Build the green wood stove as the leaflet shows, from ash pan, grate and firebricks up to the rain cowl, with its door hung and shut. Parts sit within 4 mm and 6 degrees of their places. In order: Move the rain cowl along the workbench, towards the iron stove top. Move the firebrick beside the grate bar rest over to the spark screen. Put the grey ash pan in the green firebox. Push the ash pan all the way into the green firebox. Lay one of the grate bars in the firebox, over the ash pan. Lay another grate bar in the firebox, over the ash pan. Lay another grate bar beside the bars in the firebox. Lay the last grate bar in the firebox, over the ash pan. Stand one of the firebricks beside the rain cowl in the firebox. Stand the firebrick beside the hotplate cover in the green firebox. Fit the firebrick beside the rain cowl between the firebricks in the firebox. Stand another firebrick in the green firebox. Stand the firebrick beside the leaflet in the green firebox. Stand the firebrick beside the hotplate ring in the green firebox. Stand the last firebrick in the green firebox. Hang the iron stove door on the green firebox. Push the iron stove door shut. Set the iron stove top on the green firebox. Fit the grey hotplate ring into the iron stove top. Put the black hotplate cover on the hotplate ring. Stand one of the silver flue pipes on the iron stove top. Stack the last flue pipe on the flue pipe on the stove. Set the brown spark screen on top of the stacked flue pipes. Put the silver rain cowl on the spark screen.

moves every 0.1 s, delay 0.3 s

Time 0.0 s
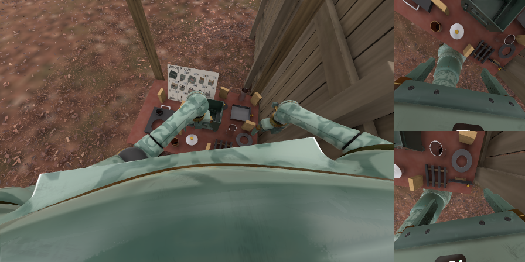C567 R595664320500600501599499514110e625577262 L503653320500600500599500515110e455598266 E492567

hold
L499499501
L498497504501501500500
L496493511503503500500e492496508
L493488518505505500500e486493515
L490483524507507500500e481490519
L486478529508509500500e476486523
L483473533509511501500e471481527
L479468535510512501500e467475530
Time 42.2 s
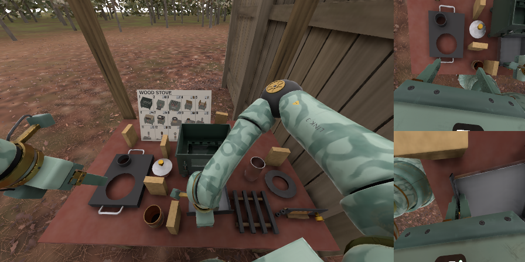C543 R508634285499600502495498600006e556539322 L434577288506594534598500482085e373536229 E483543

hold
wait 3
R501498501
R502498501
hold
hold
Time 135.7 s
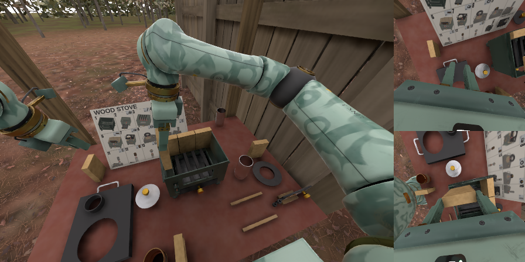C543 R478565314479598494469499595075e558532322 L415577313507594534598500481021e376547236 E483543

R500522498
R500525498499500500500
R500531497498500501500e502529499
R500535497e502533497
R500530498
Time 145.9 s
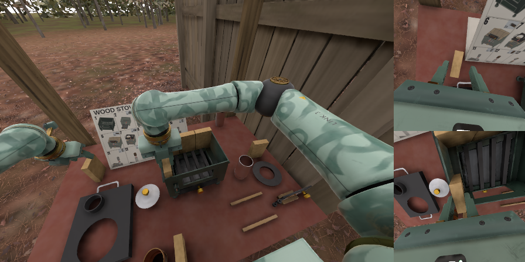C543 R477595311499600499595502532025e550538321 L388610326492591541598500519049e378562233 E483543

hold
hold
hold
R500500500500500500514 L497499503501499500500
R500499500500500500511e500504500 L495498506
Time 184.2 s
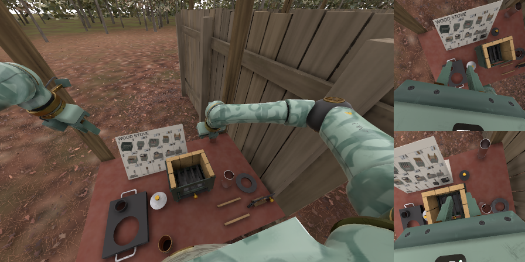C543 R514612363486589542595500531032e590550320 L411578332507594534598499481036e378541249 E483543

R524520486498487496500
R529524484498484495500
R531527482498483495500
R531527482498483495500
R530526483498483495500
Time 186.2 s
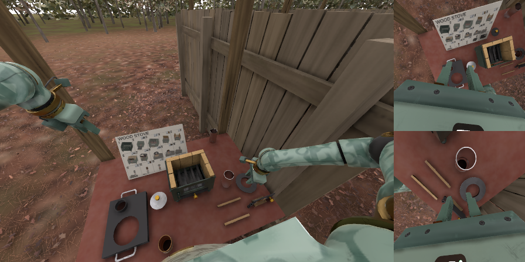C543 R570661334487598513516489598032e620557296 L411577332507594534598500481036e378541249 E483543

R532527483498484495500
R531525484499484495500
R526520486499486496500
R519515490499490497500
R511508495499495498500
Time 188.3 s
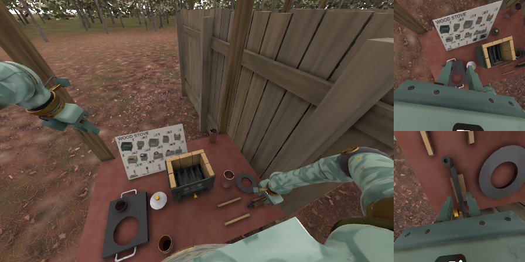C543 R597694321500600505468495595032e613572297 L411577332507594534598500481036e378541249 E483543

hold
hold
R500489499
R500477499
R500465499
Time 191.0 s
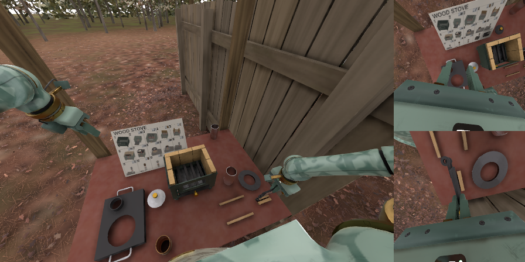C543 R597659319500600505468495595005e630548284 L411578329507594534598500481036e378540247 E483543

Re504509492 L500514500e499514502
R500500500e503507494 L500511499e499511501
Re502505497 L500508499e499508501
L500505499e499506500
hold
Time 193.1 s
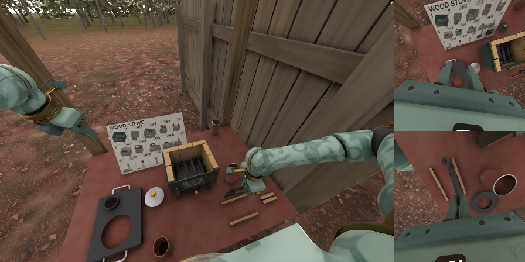C543 R553643313501600503482497598005e616554301 L412577327507594534598500481036e377541245 E483543

R445492496500505500500e447504525
R444492496500505501500e445502521
R447493496500504501500
R458494497499503501500
R471495498499502500500
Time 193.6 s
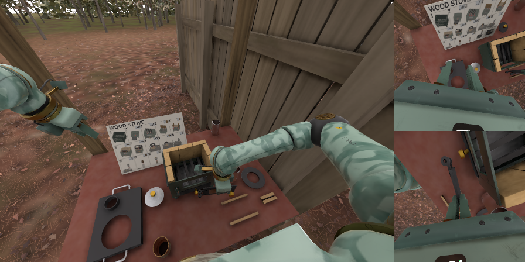C543 R523639311501600502491499600005e590560317 L412577327507594534598500481036e377541245 E483543

R486496499500502500500
R495497499
hold
hold
R501499500
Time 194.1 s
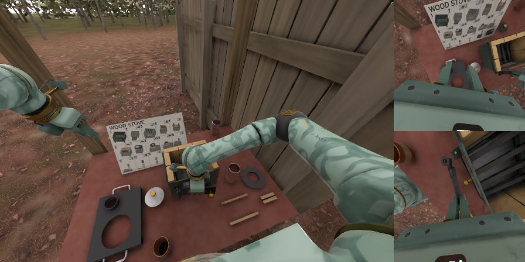C543 R504637309501600501497499600005e571560321 L412577327507594534598500481036e377541245 E483543

hold
R500498502
R498498507
R496498510
R495498511
R496500508501500500500
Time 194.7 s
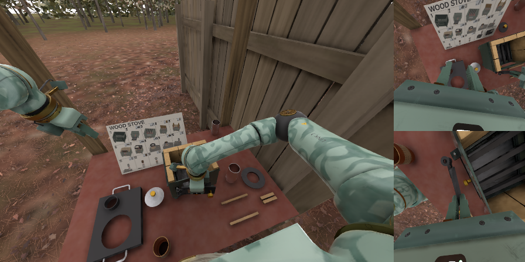C543 R503637310500600501498499600005e571560321 L412577327507594534598500481036e377541245 E483543

R499503504
R501506500
R501506499
R501506499
R501506499
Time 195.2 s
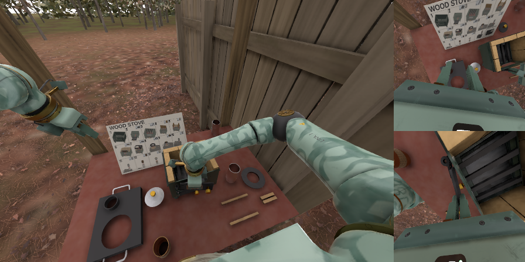C543 R502639314500600501497499600005e570561321 L412577327507594534598500481036e377541245 E483543

R501505499
hold
hold
hold
R500500499500500500514
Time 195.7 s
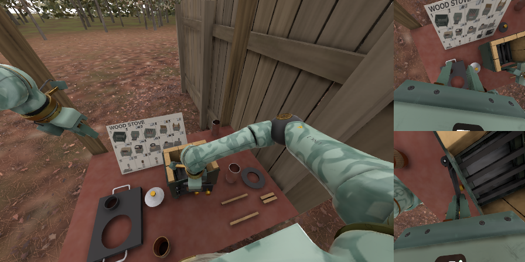C543 R502642314500600501498499600005e570563321 L412577327507594534598499481036e377541245 E483543

R500498498500500500508
R500489498
R502480497
R509483490500500499500
R516492482
R514505484
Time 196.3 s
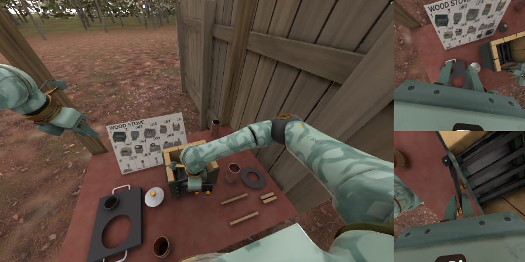C543 R501641314500600502498498600013e569562321 L412577327507594534598500481036e377541245 E483543

R509514492500499499500
R503514502499495499500
R500507511499490500500
R500502514500488500500
R501500514501488500500
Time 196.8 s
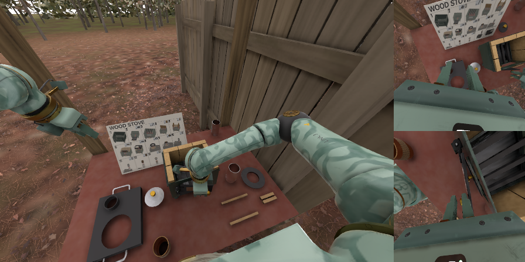C543 R507639308501600502497498600013e573561321 L412577327507594534598500481036e377541245 E483543

R500499512500489500500
R499499510500491500500
R499500508500493500500
R499500506500494500500
R499499503500496500500
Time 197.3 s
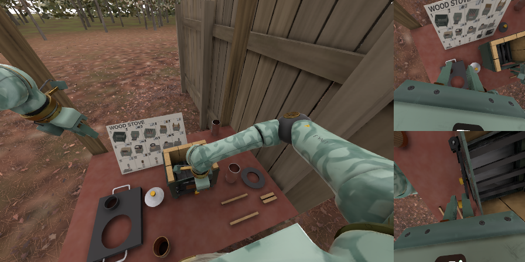C543 R507641314501600501478499597012e574562321 L412577327507594534598500481036e377541245 E483543

hold
hold
R500500500
R500498499
R502491494
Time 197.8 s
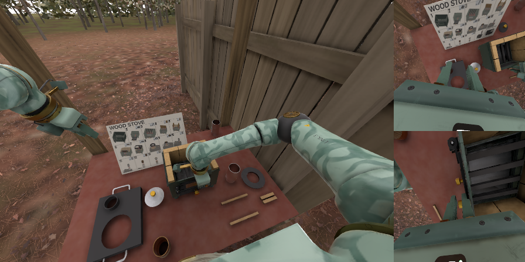C543 R506641317501600501469499595012e574562321 L412577327507594534598500481036e377541245 E483543

R504482489
R503471489
R502462493500500500507
R501456497
R501455498499500499504
R501462499
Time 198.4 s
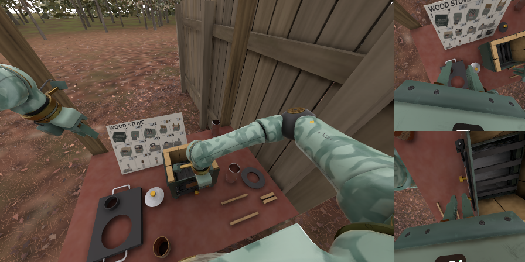C543 R507634314501600502469499595013e575557322 L412577327507594534598500481036e377541245 E483543

R500472500
R500485500
hold
hold
hold
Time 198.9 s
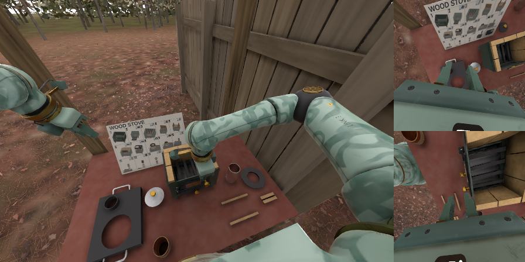C543 R508614313501600501469499595024e577544324 L412577327507594534598500481036e377541245 E483543

E491503
E468511
E436523
E408533
E397537
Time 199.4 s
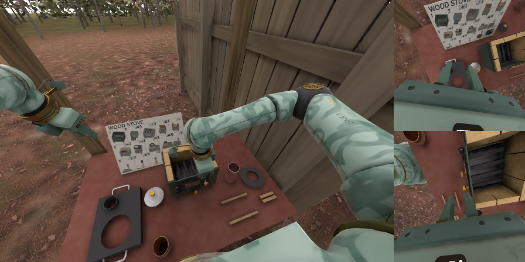C544 R506612313502600501467500594024e575543325 L411577325506594534599500483036e377541243 E482543

E407534
E436523
hold
hold
hold
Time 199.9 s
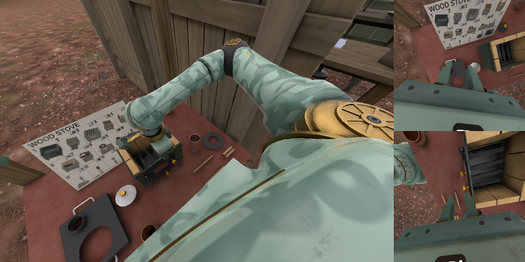C553 R469609307501600502429500570024e525539348 L377574276491594533596500528036e383538188 E456553

hold
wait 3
B500502504
B501505515
B501508529
B501511542
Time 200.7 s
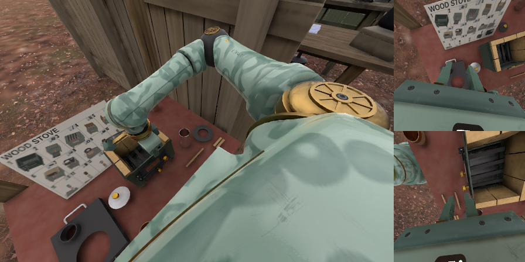C555 R463608305501600502424500565024e516539350 L374573267488594533594500535036e387537179 E451554

B502515552
B502518562
B502519569
R500499499 B502520574
B502522577
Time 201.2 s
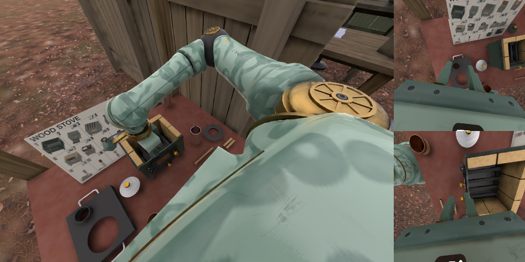C555 R463608305501600502424500565024e516539350 L374573267488594532594500535036e386537179 E451554

B502522577
B502521575
B502519570
B502517562
B502515553
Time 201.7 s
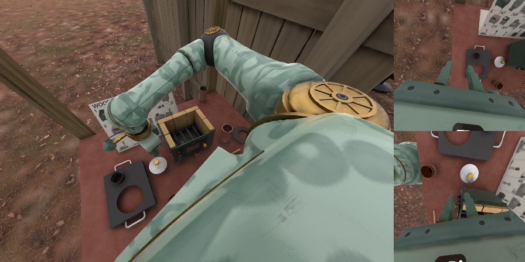C555 R463608305501600502424500565024e516539350 L374573267488594533594499535036e387537179 E451554

B501512542
B501509530
B501505516
hold
hold
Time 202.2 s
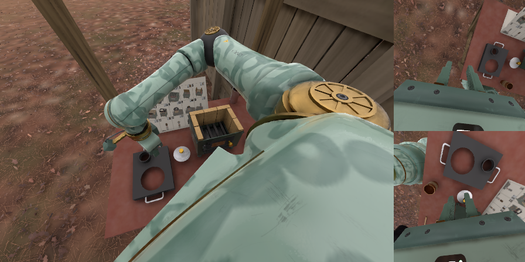C555 R463608305501600502424500565024e516539350 L374573267488594533594499535036e387537179 E451554

hold
hold
hold
hold
hold
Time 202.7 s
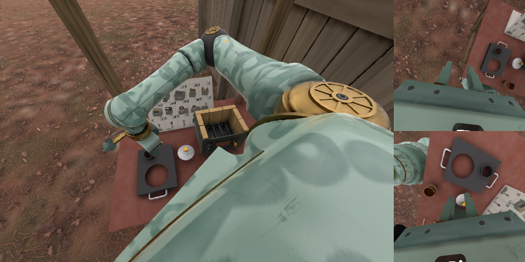C555 R463608305501600502424500565024e516539350 L374573267488594533594500535036e387537179 E451554

R498507506499502501500 L509508501499505501500
R494515513498505503500 L519519502498511501500
R489525522497509505500 L530530503497516502500
R486531528497511506500 L537537504496520502497
R485535530496512507500 L540541504495522503500
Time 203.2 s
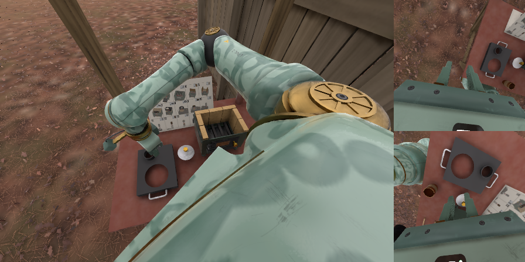C555 R462609306500600501425500566024e517540350 L376574267489594532594500533036e387538179 E451554

R485535531496513508500 L540541504495523503500
R485536532497513508500 L540541504495523502500
R484535532497512508500 L540540504496522502500
R484535532496512508500 L540540504496522502500
R484535532496513508500 L540541504495523503497
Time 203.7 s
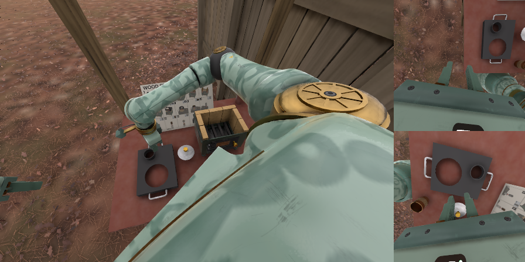C555 R455626320490599495439498579024e525552351 L394594269495596528600506497033e388547183 E451554

R484536532496513508500 L540541503495523503500
R484536533497513508500 L540541503496522502497
R484534532497513508500 L540540504496522502500
R485532530497512507500 L540540504496522503500
R488525524498509506500 L540541503495523503500
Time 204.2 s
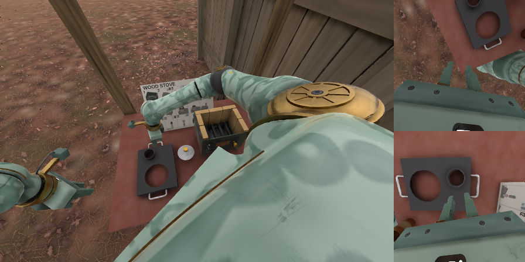C555 R447645337476597491459498591024e527564347 L415616272501598519589508455030e391560193 E451554

R492517517499507505500 L539541503495523503497
R495508509 L539540503496522503500
L539540503496522503500
L538539503496522502500
L537537504496521502500
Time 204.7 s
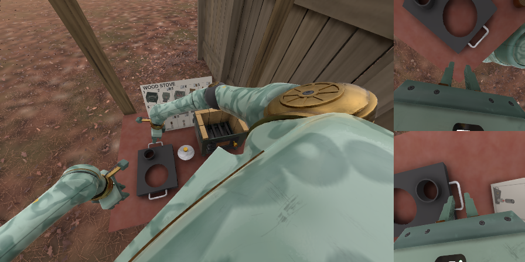C555 R440660351465593492476500597024e522574341 L436638274503600509563506422025e400573207 E451554

L530530503497517502500
L521521502498512502500
L511511501500507501500
hold
hold
